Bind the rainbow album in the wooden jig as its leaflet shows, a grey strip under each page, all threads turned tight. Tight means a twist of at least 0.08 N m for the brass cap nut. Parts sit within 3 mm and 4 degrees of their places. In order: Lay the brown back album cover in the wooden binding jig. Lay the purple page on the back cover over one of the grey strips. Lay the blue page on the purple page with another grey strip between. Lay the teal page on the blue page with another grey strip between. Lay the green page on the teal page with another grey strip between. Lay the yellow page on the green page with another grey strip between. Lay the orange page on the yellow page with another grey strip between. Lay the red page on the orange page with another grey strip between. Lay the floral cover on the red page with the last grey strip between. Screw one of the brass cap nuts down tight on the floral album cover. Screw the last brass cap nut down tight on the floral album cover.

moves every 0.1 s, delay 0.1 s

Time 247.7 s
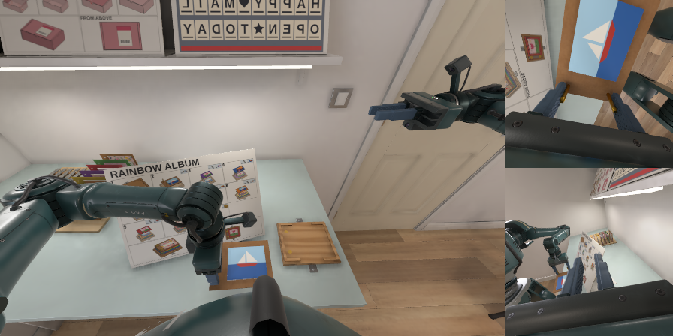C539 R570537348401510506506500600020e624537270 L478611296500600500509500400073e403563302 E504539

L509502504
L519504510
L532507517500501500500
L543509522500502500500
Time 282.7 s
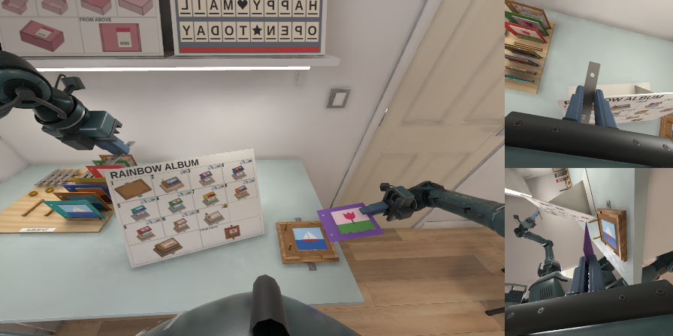C539 R584611331404523486523597501004e616559278 L418561343499587550600500502018e370539266 E504539

L550506475500499500500
L549506476
L550508477499499500500
L549512480
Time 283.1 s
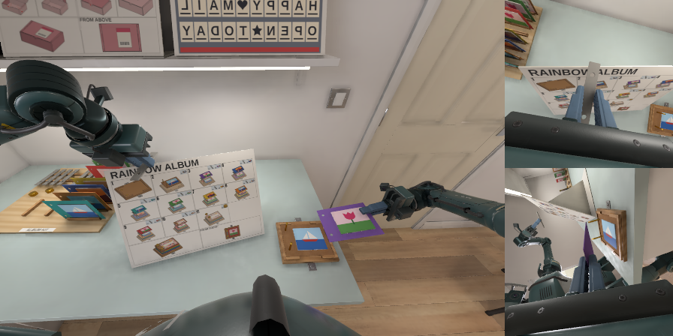C539 R584611331404523486523597501004e616559278 L439563333498586550600500503018e375537278 E504539

L548517484
L546523489500500500500e532502540
L546527493e538505540
L546530496e541510538
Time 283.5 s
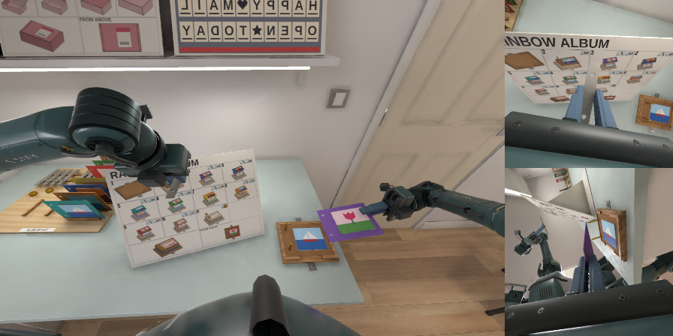C539 R584610331404523486523597501004e616559278 L460571326498587550600500504018e389538295 E504539

L546533497e543513535
Re499498502 L545533498
L545533498501500500500
L545532498
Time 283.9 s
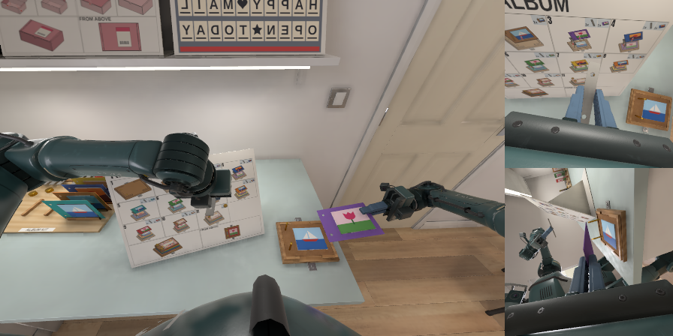C539 R584611331404523486523597501004e615559279 L480585325498587550600500504018e409544309 E504539

L545533498
L545533498
L545533498
L546533497
